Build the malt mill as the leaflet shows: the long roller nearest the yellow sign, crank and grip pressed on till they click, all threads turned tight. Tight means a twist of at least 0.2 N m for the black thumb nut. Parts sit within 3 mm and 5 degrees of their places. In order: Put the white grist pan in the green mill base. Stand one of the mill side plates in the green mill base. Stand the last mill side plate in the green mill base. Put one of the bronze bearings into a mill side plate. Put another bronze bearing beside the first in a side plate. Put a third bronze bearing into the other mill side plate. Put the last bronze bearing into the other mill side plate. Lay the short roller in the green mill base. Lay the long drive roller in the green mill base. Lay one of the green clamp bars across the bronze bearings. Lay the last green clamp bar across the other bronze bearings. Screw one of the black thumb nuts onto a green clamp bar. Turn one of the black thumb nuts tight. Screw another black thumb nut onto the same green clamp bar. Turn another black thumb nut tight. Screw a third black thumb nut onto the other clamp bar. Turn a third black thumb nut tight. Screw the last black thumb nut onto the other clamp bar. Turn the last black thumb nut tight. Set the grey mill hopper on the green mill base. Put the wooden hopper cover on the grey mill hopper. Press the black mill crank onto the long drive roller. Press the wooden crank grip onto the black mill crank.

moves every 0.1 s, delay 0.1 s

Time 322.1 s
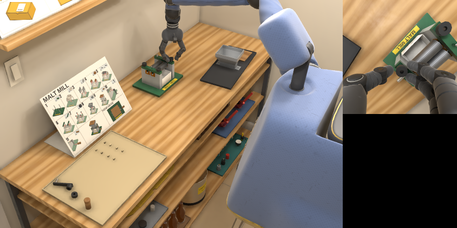C539 R503787730499600499402499479027t500475677i515524678m485524678e601679683

R499498499501452500500e491492497
R499498499500452500500
R499498500500451500500
R499498499501451500500e491492496
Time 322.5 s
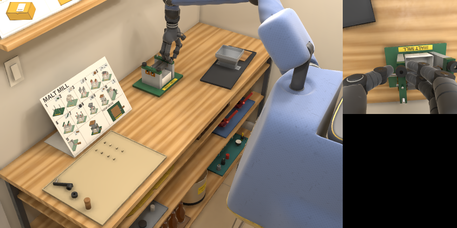C539 R503787730500600499442499419027t500475677i515525678m485524678e599674682

R498498499501451501500
R499497498500451501500e490490496
R499497498501451500500
R499498497501449500500
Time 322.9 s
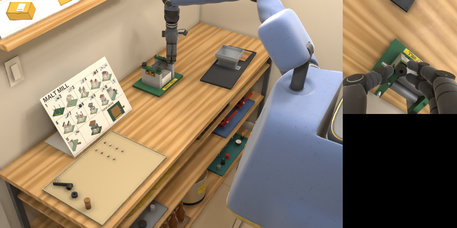C539 R502787730499600499513499401027t500475677i515524678m485524678e597669680

R499498497501449500500e489491495
R499498498501449501500
R499497497501450501500
R500498497500452500500
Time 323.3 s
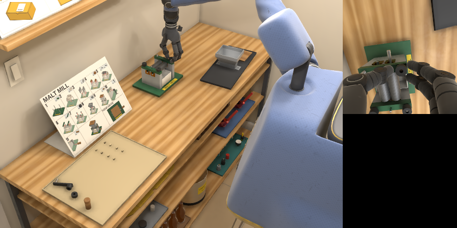C539 R502787730499600500578500438027t500475677i515524678m485524678e594663678

R500498497501453500500e492497497
R500498497501453500500e496502500
R502498497500454500500e497504501
R501498497500454500500e497505501
